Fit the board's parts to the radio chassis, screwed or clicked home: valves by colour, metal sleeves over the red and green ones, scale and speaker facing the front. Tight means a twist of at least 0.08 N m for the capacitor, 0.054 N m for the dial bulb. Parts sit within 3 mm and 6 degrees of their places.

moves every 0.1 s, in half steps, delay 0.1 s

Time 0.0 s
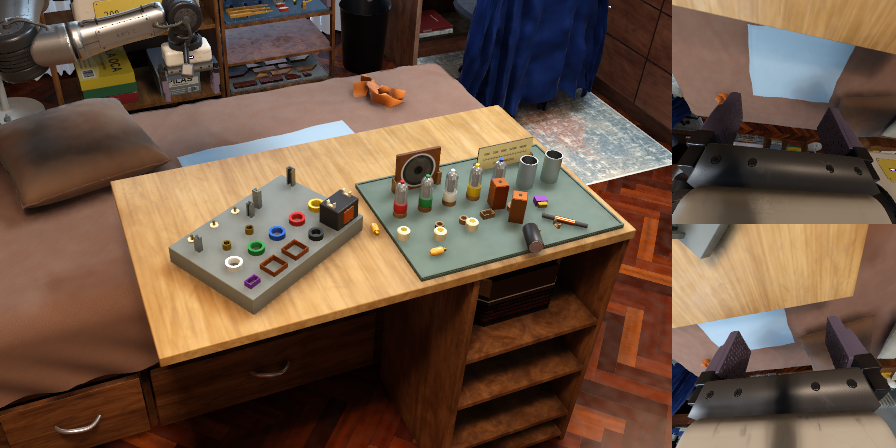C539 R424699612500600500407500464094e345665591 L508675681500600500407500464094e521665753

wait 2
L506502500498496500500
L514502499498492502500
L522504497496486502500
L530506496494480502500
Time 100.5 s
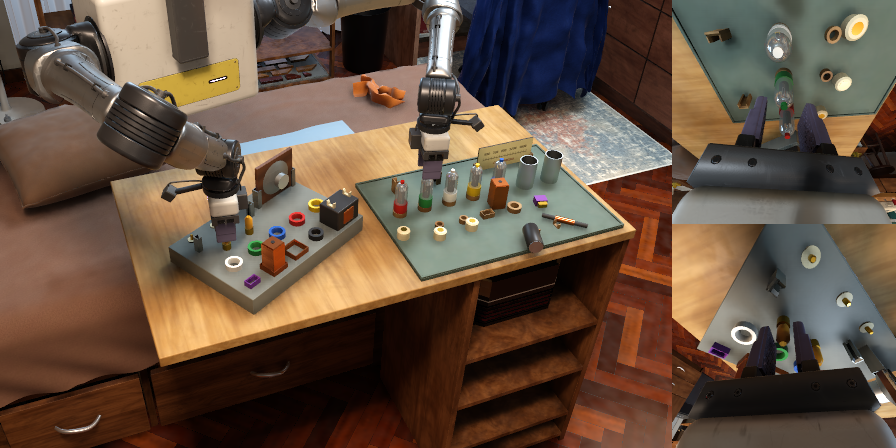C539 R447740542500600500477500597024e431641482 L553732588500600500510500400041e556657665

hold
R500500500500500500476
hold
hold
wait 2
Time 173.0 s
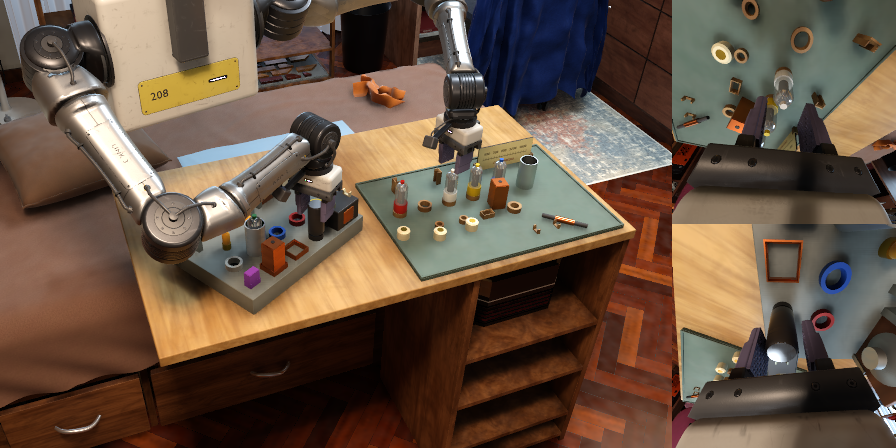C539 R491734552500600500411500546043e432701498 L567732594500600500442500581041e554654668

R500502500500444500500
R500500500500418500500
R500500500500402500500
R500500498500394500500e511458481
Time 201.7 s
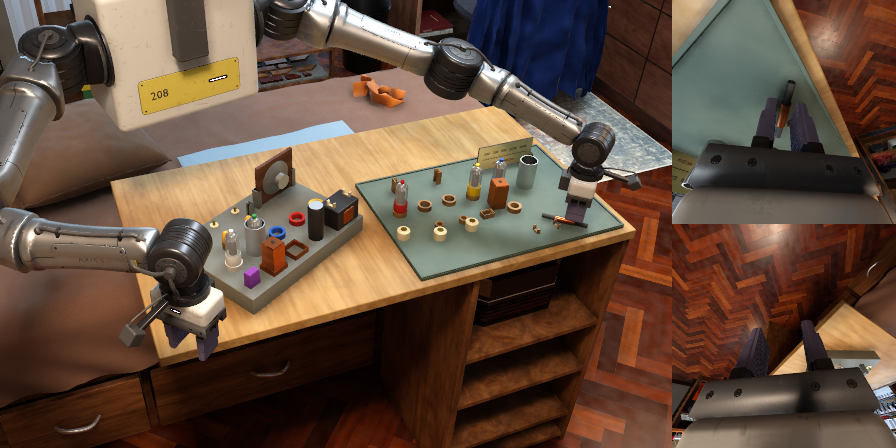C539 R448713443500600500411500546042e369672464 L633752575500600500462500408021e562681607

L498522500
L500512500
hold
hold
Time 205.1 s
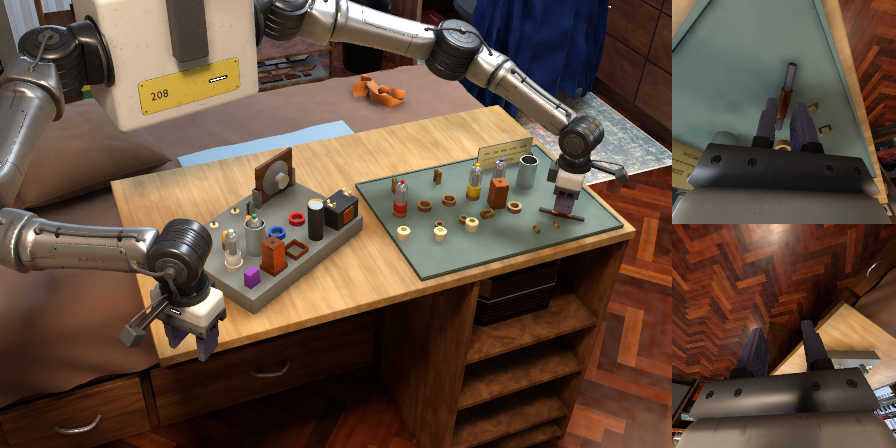C539 R448713442500600500411500546042e369672464 L628752582500600500461500408020e564678624

L500514500500498500500
L500524498
L498528498
L498522500
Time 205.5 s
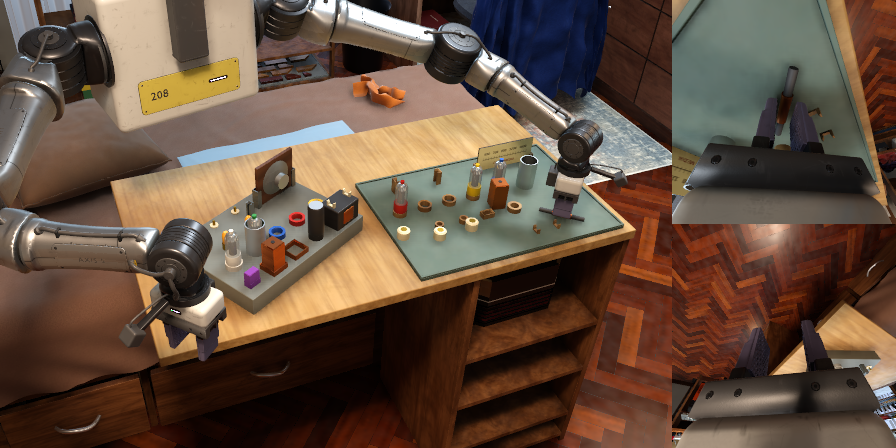C539 R448713442500600500411500546042e369672464 L628755582500600500462500408020e564679622

L500512502
hold
hold
L500500500500500500480
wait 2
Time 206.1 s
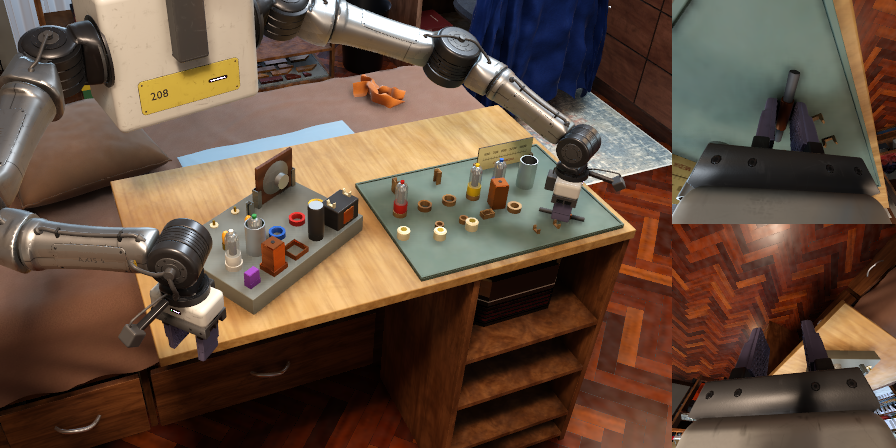C539 R448713443500600500411500546042e369672464 L628757582500600500462500408020e563681621

hold
hold
hold
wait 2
L500476500
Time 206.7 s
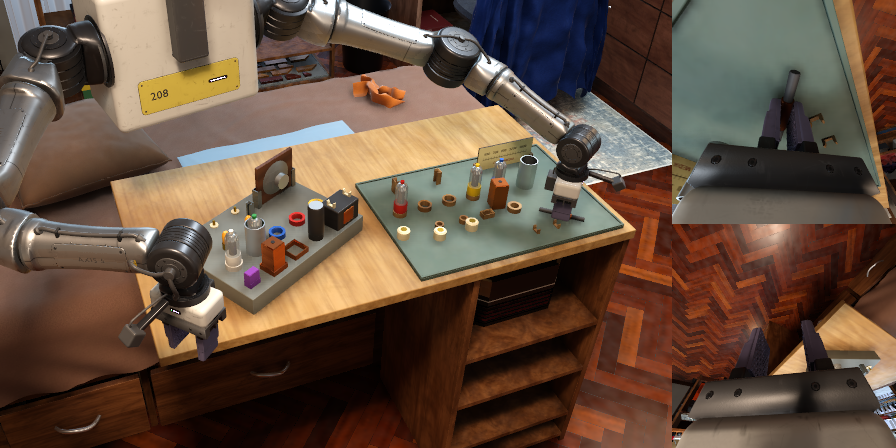C539 R448713443500600500411500546042e369672464 L628757582500600500462500408012e563681621

L496450498
L479424489
L457416479
L428430468500500500500
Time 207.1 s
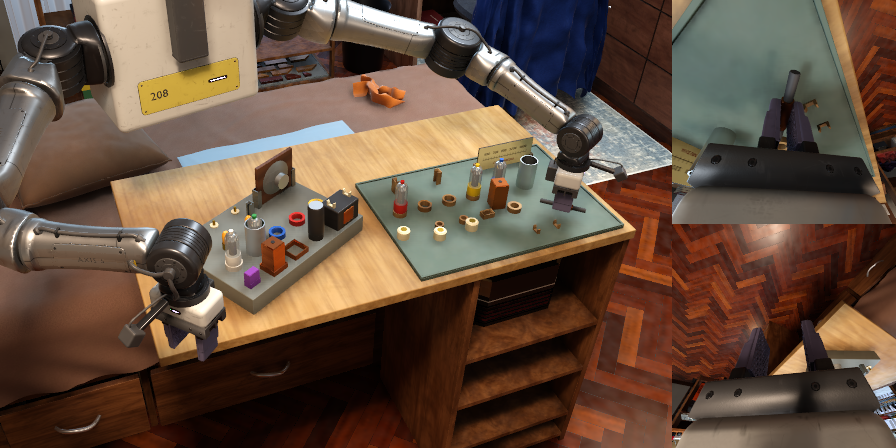C539 R448713443500600500411500546042e369672464 L627748581500600500462500408012e564676627

L407450458
L397466452e498474536
L397470450e499478522
L397470452
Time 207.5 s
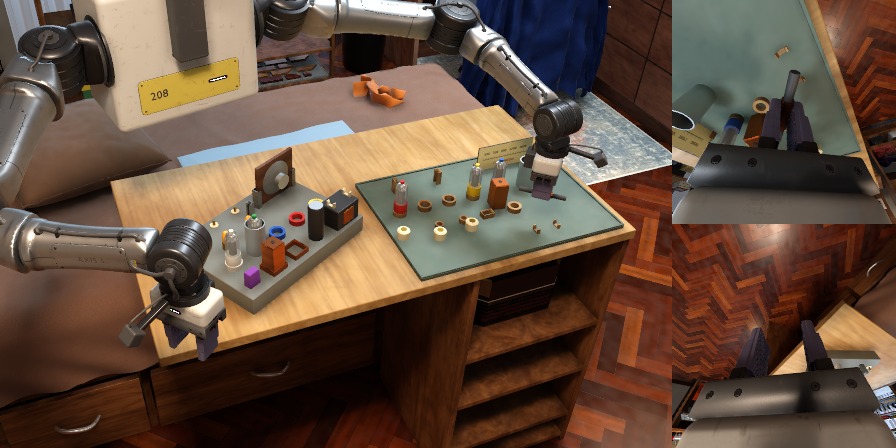C539 R448713443500600500411500546042e369672464 L609737573501600500462501408012e564669638

L397470452
L397470452
L397470450
L399470450
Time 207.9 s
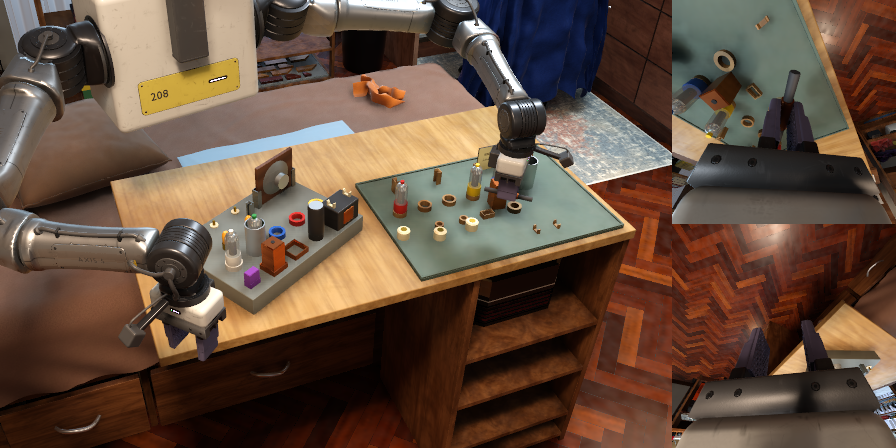C539 R448713443500600500411500546042e369672464 L588730564501600500462500408012e564667640

L399470450
L397470452
L397470452e507500455
L399476452
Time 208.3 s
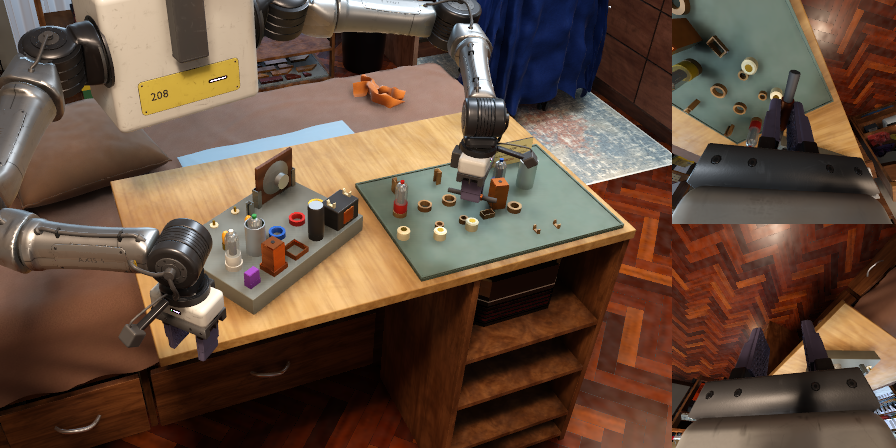C539 R448713443500600500411500546042e369672464 L567724554501600500462500408012e565668635

L403486454
L422500463
L446508475
L475508490
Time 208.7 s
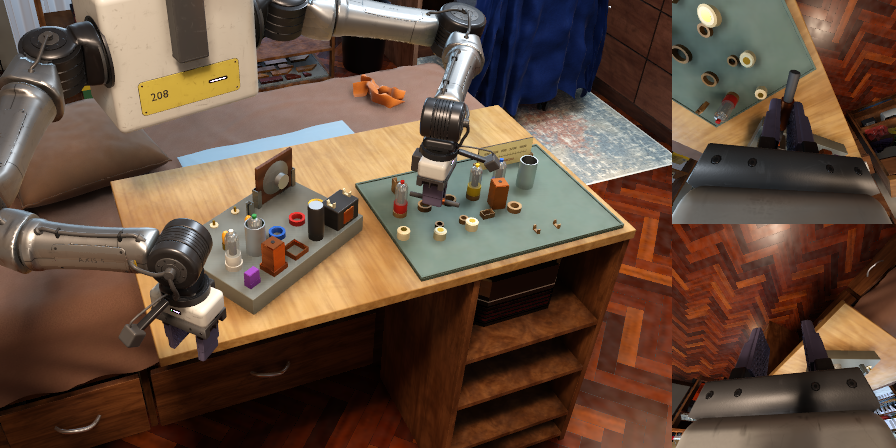C539 R448713442500600500411500546042e369672464 L548721545500600500462500408012e566669625

L492504497
hold
hold
B499500500
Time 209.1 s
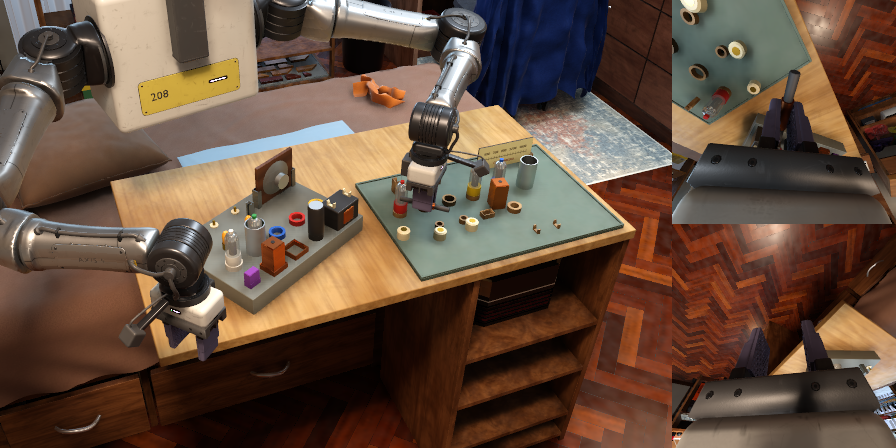C539 R448713443500600500411500546042e369672464 L545722544500600500462500408012e566671623

B491502500
B478505500
B462508500
B449510500
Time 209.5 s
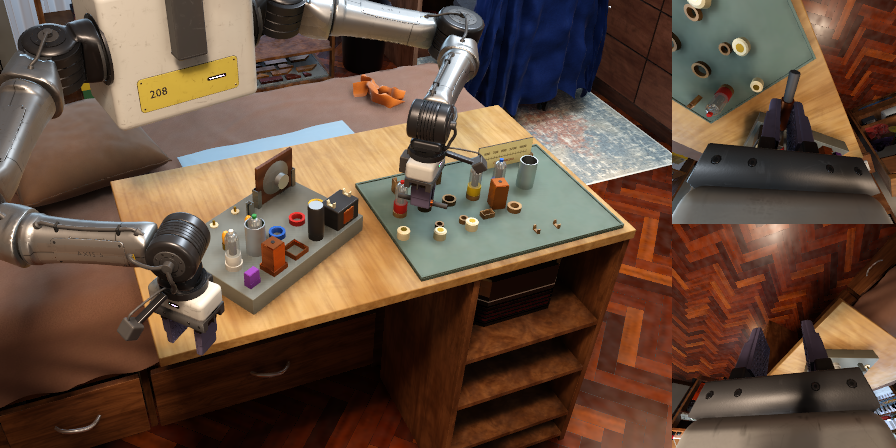C539 R446712447500600500411500546042e368672467 L543722548500600500462500408012e564671626

L497502508 B443512500
B443512501
B450510501
B462508500
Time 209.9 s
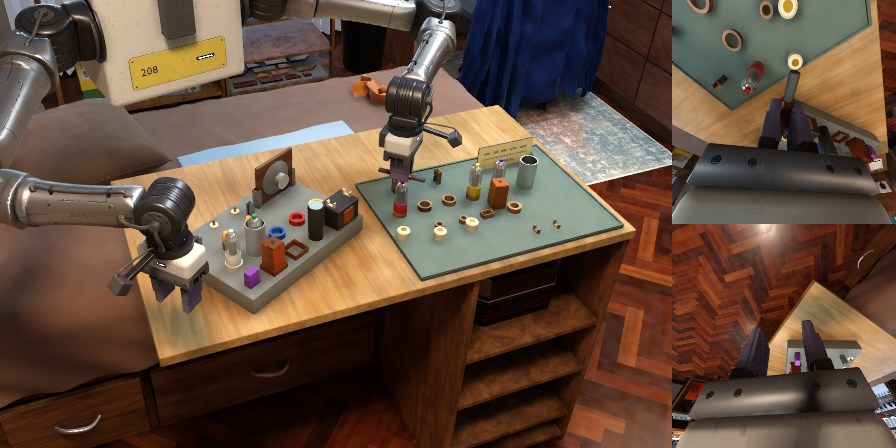C539 R438713470500600500411500546042e360672488 L534722572500600500462500408012e556670647

B478505500
hold
hold
hold
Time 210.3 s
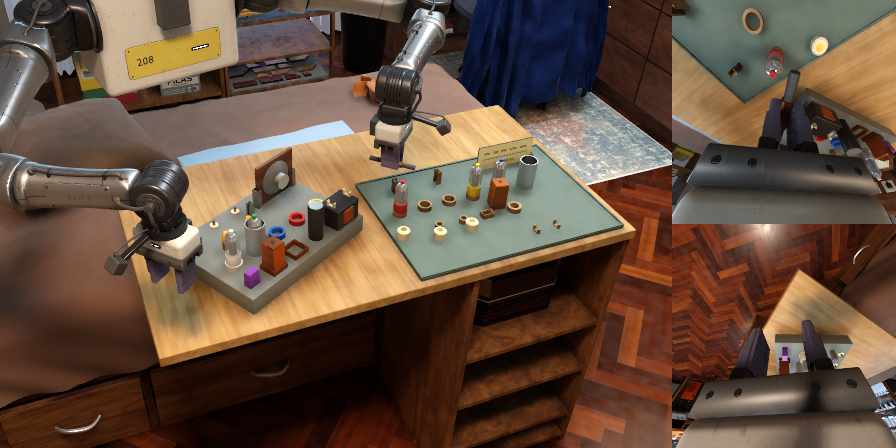C539 R434713478500600500411500546042e356672499 L531722580500600500462500408012e552670658

hold
hold
hold
hold
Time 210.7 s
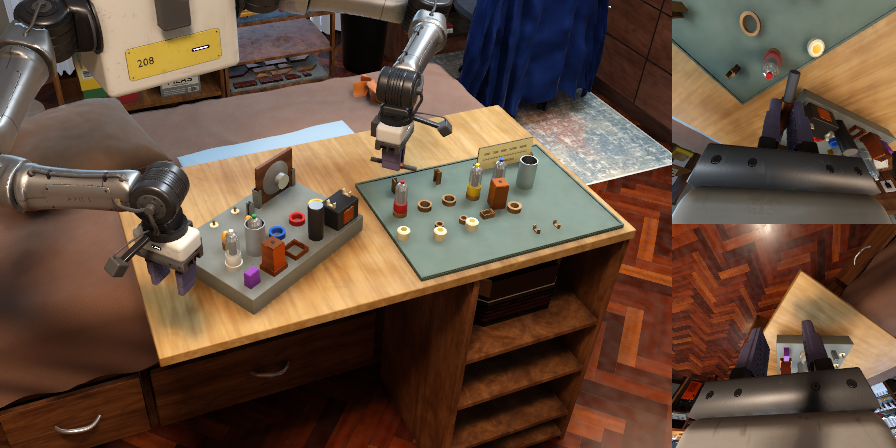C539 R435713477500600500411500546042e356672498 L532722579500600500462500408012e553670657

L496500496500508500500
L490500497500518500500
L486500493500528500500
L481498491500536500500
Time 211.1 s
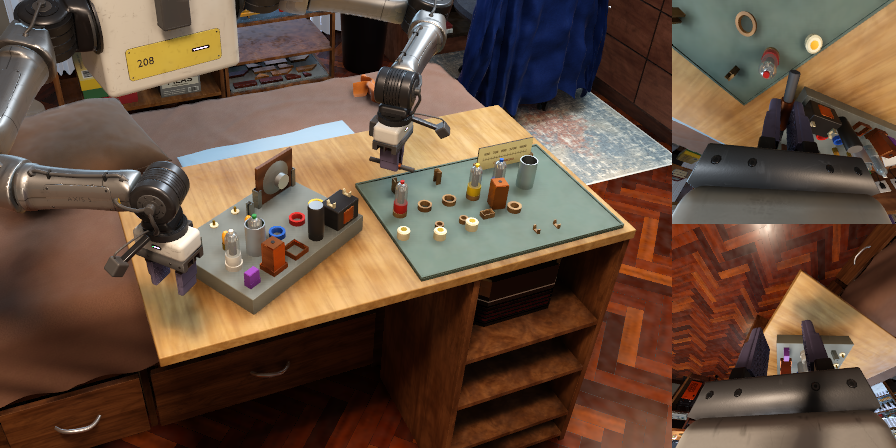C539 R435713477500600500411500546042e356672498 L530722578500600500454500411012e552671657

L479498489500538500500
L479500489500540500500
L479500491500540500500
L479500491500540500500
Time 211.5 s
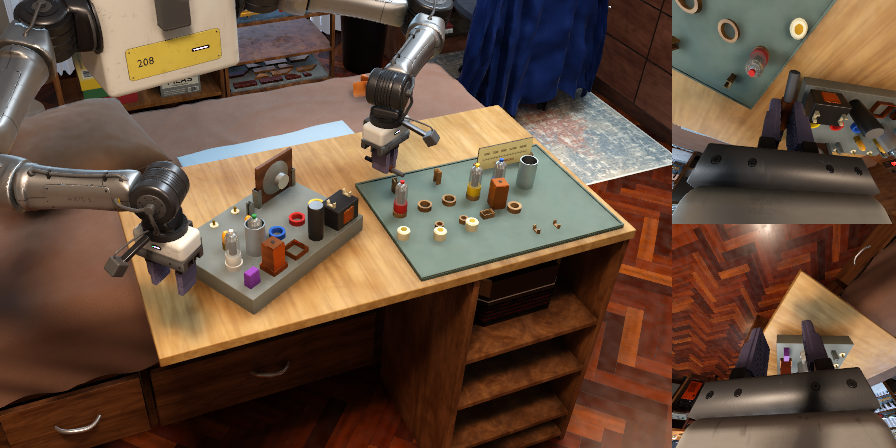C539 R435713477500600500411500546042e356672498 L526722576500600500432500427012e552671654

L479500489500538500500
L479500489500540500500
L479498489500540500500
L479498491500540500500
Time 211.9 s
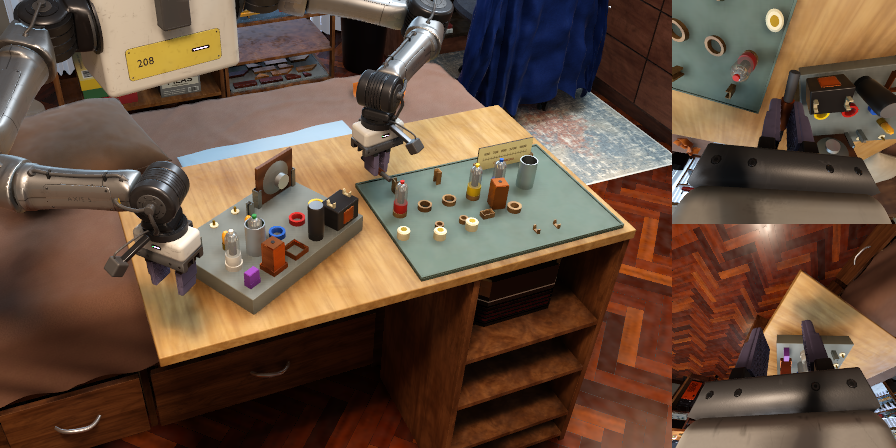C539 R435713477500600500411500546042e356672498 L522722574500600500414500449012e552672650

L479498491500538500500
L479500491500538500500e501492484
L479500489500540500500e501494482
L479500489500540500500
